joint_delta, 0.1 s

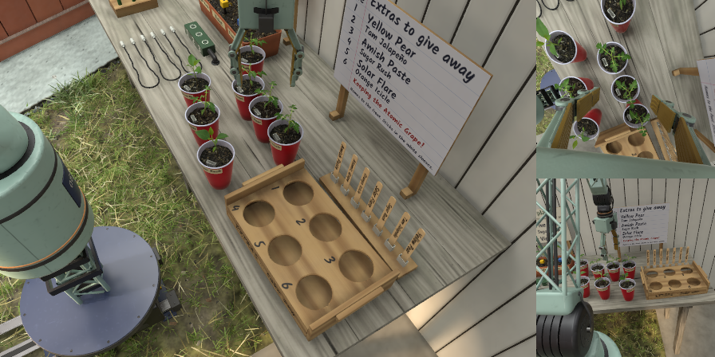R joints 7 31 117 0 33 -68, 687 -82 1001, 0 0 -100, 87 -49 0, 124. Torso joints 145. Base. Camera 291 -800 1672, 29 52 -80, 87 -48 1

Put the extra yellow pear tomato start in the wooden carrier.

R500503501500496501500 B500500500
